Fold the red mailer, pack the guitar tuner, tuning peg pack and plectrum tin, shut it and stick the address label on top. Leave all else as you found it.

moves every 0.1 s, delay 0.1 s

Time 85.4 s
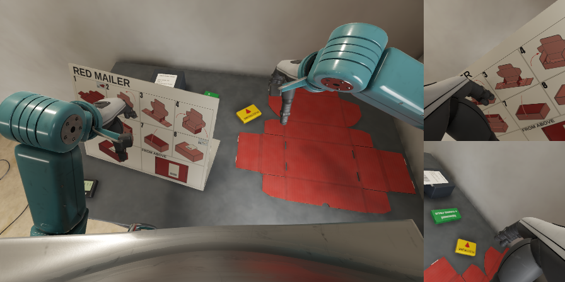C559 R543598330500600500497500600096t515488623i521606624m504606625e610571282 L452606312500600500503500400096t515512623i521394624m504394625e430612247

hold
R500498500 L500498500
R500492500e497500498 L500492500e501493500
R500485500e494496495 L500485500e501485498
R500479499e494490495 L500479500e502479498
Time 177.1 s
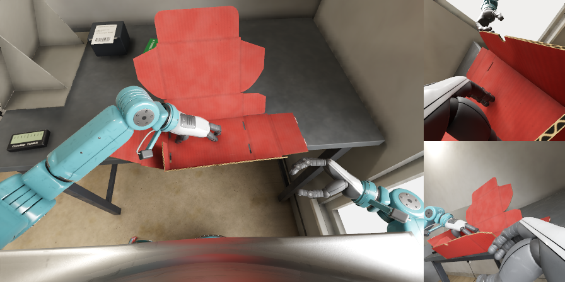C559 R557627289404526486480478595037t515521624i521573625m504573625e590605208 L491630323499597525400501492096t516509624i520398625m504396626e413597269

R472501505500497500500
R467499515500496500500t500496500i500503500m500503500 Li503496499
R477496529499495500500 Lt503497501
R486495539499496500500t500495500i500505500m500505500
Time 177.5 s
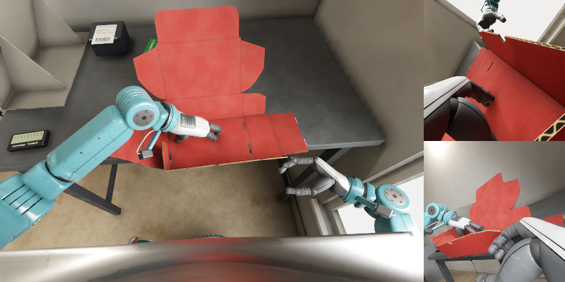C559 R547627293405526482476478594039t515520624i521574625m504574625e588608215 L491630323499597525400501491096t516509624i521397625m504396626e413597269

R486495540500496500500m500505500
R479495531t500499500i500501500m500502500
R471497518i500499500
R467500507t500505500i500496500m500495500 Lt502497501
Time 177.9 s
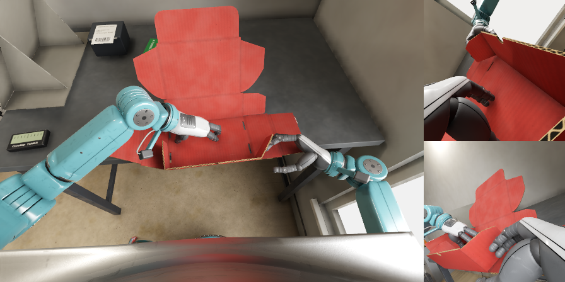C559 R540625307406525477471478593045t515516624i521576625m504578625e586611227 L491630323499597525400501491096t516509624i521396625m504396626e413597269

R468501500m500495500
R471502497t500505500i500496500m500495500
R475502495t500504500i500496501m500495500 L498515500t502497501
R481502496t500508500m500499500
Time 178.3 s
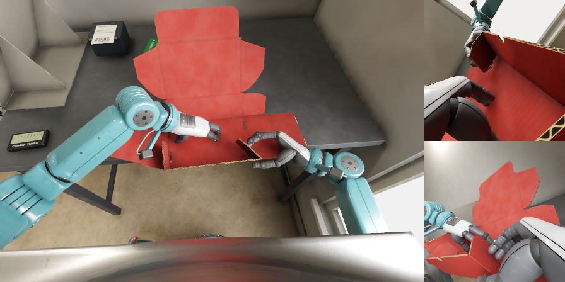C559 R527625307406526477472478593036t515521624i521572625m504573625e580612225 L491630323499597525400501491096t515509624i521396625m504396626e413597269

R487500497t500503500i500496500m500501500 Lt502498501
R492500498t500507500i500494500
R493500498t500501500i500497500m500499500
R493500498t500505499i500496499m500496499
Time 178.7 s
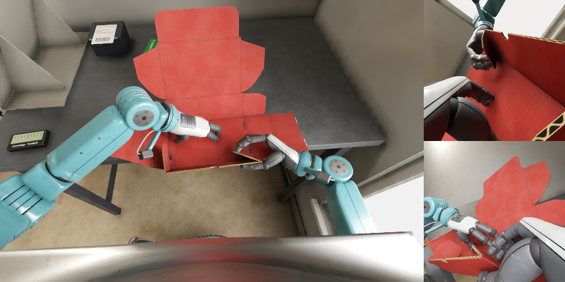C559 R522625305406526477472478593028t515527624i521566626m504573625e578613223 L491630323499597525400502491096t515510624i521396625m504396626e413597269

R495501500t500507498i500495498m500494499
R497501501t500507498i500494498
R498501502t501507498
R502501503t501507498i500496499m500498499e506498502
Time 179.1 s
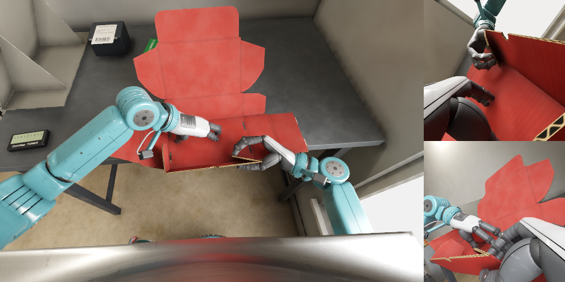C559 R520625304406526477471478593019t515531623i521562624m504567624e577613223 L491630323499597525400502491096t515510624i521396625m504396626e413597269

R508501506t501507499m500498500
R516501508t500503500i500499500m500499500
R521501508t499498500i500501500m500501500
R528500507m500502500
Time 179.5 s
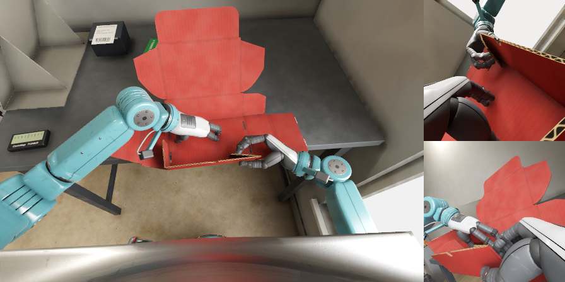C559 R524625306406526477471478593015t516533623i521560624m504566624e581612225 L491630323499597525400501491096t515510624i521396625m504396626e413597269

R536499506t500498500i500502500m500503500 Li502498499
R539499512498500498500t500501500i500499500m500500501
R536499522495500494500t500501500i500501500m500501500
R531499533492500491500t500493501i500508501m500505501 Li503498499
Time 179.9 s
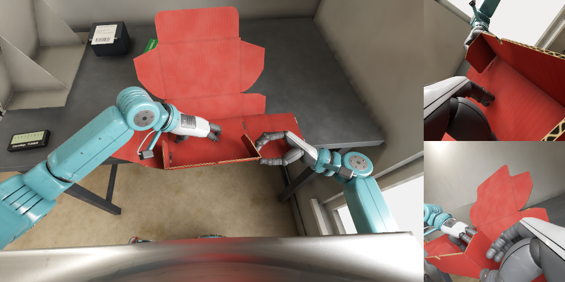C559 R539625310407527477471480594019t515531623i521562624m504568625e590610230 L491630323499597525400502491096t515511624i521397625m504397625e413597269

R526499541490501489500t500488501i500513501m500509500
R519500546489503491500t500492501i500508501m500504501 Lt503496501
R514501547490505494500t500493500i500507500m500504500
R508502546491507497500t500497500i500503500m500501500 Li503497498
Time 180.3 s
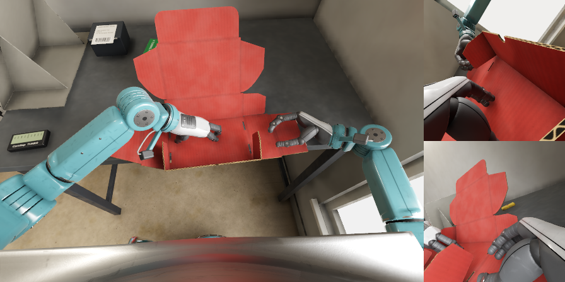C559 R549624326410535475472498596036t515522624i521572625m504574625e596605247 L492630323499597525400502491096t515511623i521398625m504397625e413597269

R504503544492508499500m500501500 Li503497498
R500504543492509502500i500500501m500499500 Li503496498m501499500
R498505542493510504500i500499500 Lt503495501i503495497
R497506542493510504500t500502500 Lt503494501i503494497
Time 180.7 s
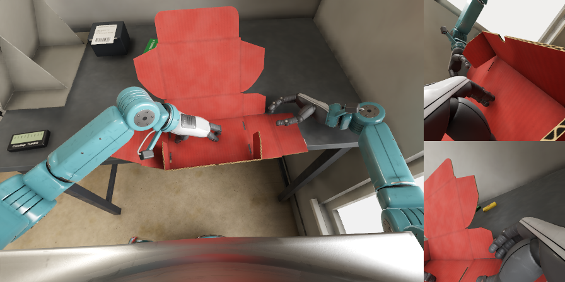C559 R551625345407532481483509598041t515519624i521575626m504575625e592602261 L492630323499597525400501491096t515511623i521397625m504396625e413597269

R497506542493510504500t500501500i500499500 Li503494497m501499499
R497505543493511505500t500502500i500499500 Lt503493502i503494497
R497505543493511505500t500506500i500496500m500498500 Li502493497
R497504533495509503500t500501500i500499500m500499500 Lt503494501m500501500
